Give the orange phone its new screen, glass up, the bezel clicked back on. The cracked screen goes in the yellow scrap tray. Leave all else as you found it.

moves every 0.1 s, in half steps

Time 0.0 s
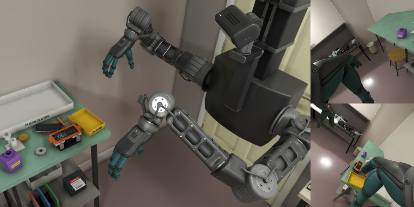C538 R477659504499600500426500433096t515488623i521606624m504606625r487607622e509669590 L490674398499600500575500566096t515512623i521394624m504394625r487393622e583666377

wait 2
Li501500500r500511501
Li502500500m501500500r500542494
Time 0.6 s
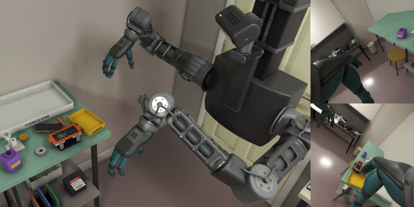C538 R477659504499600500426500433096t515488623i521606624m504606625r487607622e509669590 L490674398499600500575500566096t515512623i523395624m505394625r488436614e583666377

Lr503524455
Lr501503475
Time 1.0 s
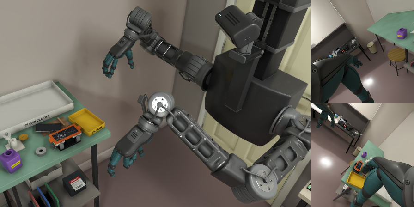C538 R477659504499600500426500433096t515488623i521606624m504606625r487607622e509669590 L490674398499600500575500566096t515512623i524395624m506394625r490460568e583666377

Rm500498500
Ri498500500m500481499r500489501
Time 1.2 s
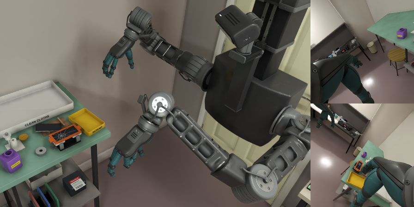C538 R477659504499600500426500433096t515488623i521606624m504605625r487606622e509669590 L490674398499600500575500566096t515512623i524395624m506394625r490460566e583666377

Ri496500500m500456485r500458494
Ri495500500m502444462r502436467
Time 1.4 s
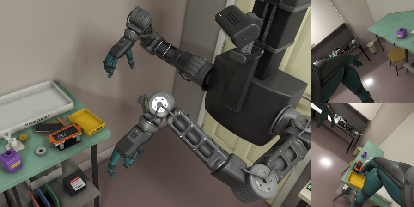C538 R477659504499600500426500433086t515488623i518605624m504573618r487578620e509669590 L490674398499600500575500566096t515512623i524395624m506394625r490460566e583666377

Rm502458456r503448447
Ri498500500m502482468r502477457
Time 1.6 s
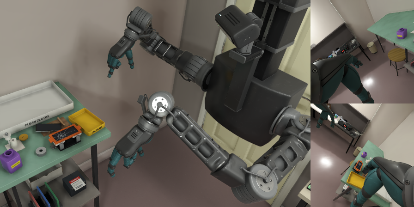C538 R477659504499600500426500433072t515488623i516604624m506545586r490540581e509669590 L490674398499600500575500566096t515512623i524395624m506394625r490460566e583666377

Rm501496486r501496478
Rm500499494r500499493
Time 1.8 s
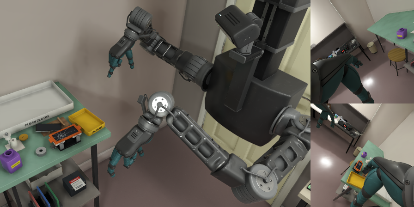C538 R477659504499600500426500433072t515488623i516605624m506544578r490540571e509669590 L490674398499600500575500566096t515512623i524395624m506394625r490460566e583666377

Rm500500496r500500495
Rm500500497r500501496 B500496495
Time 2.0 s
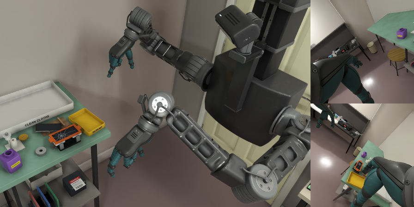C538 R477659505499600500426500433072t515488623i516605624m506544575r490540567e509669590 L490674398499600500575500566096t515512623i524395624m506394625r490460566e583666377

B500487481
B500474464
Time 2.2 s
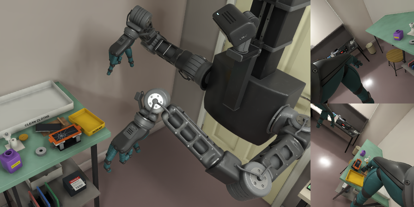C538 R475659512499600500423500436072t515488623i516605624m506544575r490540566e510669594 L485674405500600500577500564096t515512623i524395624m506394625r490460566e579666379

B501463449
B502456440
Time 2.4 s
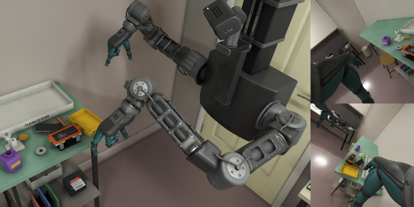C538 R472659529499600500418499442072t515488623i516605624m506544575r490540566e513669606 L472674422499600500582500557096t515512623i524395624m506394625r490460566e565666387

B504454436
B507456438
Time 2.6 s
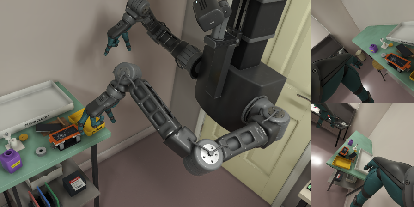C538 R469659550499600500413499451072t515488623i516605624m506544575r490540566e518669622 L459674443500600500588500548096t515512623i524395624m506394625r490460566e548666399

B507463447
B506473460
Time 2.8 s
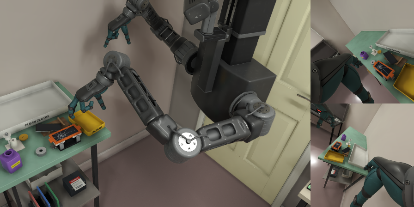C538 R467659565499600500409499458072t515488623i516605624m506544575r490540566e523669635 L449674460500600500591500542096t515512623i524395624m506394625r490460566e534666410

B504486477
hold
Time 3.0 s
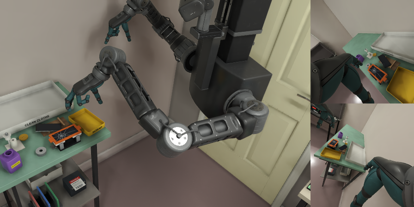C538 R467659571499600500408499460072t515488623i516605624m506544575r490540566e525669640 L446674466500600500592500539096t515512623i524395624m506394625r490460566e527666415

hold
hold
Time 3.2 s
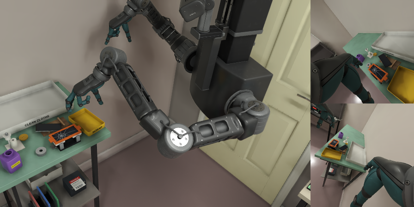C538 R468659569500600500408500460072t515488623i516605624m506544575r490540566e525669640 L447674464500600500592500539096t515512623i524395624m506394625r490460566e528666415

hold
hold
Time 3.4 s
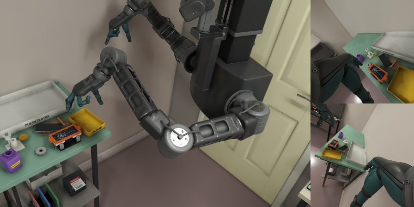C538 R468659569499600500408500460072t515488623i516605624m506544575r490540566e525669640 L447674464500600500592500539096t515512623i524395624m506394625r490460566e528666415

hold
R489508486499488502500t500504501i500496501 L491508500500514500500t500496501i500506501m500505500e505496489
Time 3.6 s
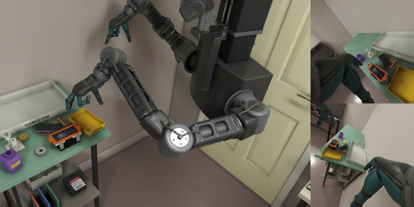C538 R467659569499600500409499459072t515488623i516605624m506544575r490540566e525669640 L447675465500600500592500538096t515512623i524395624m506394625r490460566e528666415

R476516473501474503500t500512501i500489501 L480518499500530500500t500488501i500515501m500512500e511492478
R462524455501462503500t500511501i500488501 L470526497500544500500t500489501m500512500e510504480
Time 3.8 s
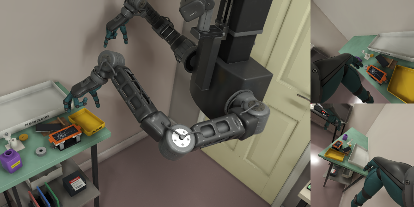C538 R464661565498600500414499448060t515495624i516597625m506544575r490540566e524668640 L444677464500600500597500525086t515505624i524406626m506402625r490460566e529665413

R454530444502450505500t500513500i500486500 L465532499500554500500t500494500i500504500m500510500e510520485
R448534441501446507500t500506500i500498500 L463536498500560500500t500495500i500501500e507524490
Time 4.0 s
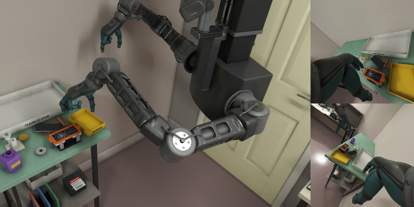C538 R459665559496600501427498432050t515502624i516590625m506544575r490540566e521666639 L440681464500600500600500503079t515501624i524408626m506407625r490460566e530667411

R447534439499446506500t500511501i500489501m500500498r500500499 L462536499500560500500t500493501i500504500
R447536439499444506500t500505500i500496500m500500499r501500500 L463538498500560500500t500497500i500502500
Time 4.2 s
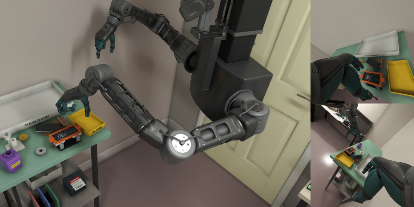C538 R453669552494600500442497418043t515507625i516586626m506544574r490540566e518663637 L436685464500600500598500481072t515497625i524410626m506409625r490460566e530669411

R447536439501444507500t500511500i500488500m500500499r500500499 L462534499502560501500t500493500i500502500m500504500r500500499
R447534439501444507500t500500499i500501500m500500501r500500501 L463536498502560501500t500501500i500498500m501500500r499500500
